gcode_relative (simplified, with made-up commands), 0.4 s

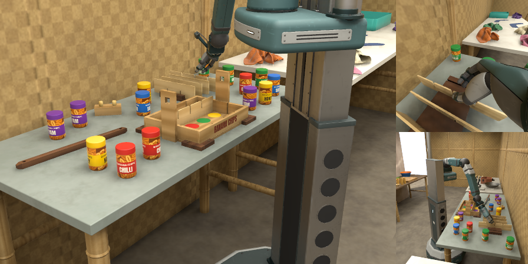R 93 -701 96, 51 -38 -77, -69 -72 -11, 25, tips 15 27 124, 21 67 125, 4 67 125. Base. Camera 543 1178 572, -21 -90 -37, -97 23 -1

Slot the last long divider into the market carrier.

G91 G1 X0.8 Y-0.3 Z-26.8 A0.0 B-0.1 C0.1 S24.8
